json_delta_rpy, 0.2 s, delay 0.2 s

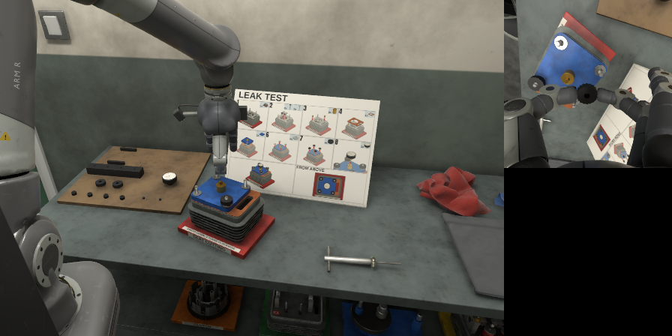R 445 -318 168, 1 0 -100, 99 -11 1, 24, tips 0 -27 157, 30 98 176, 0 21 160, -30 98 175. Base. Camera -328 -270 622, 85 -14 -52, -16 -99 0

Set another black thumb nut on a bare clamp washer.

{"arm": {"position": {"x": -6.4, "y": -12.3, "z": -4.5}, "rotation": {"roll": -0.3, "pitch": 0.0, "yaw": 1.7}, "grip": 0.06}}
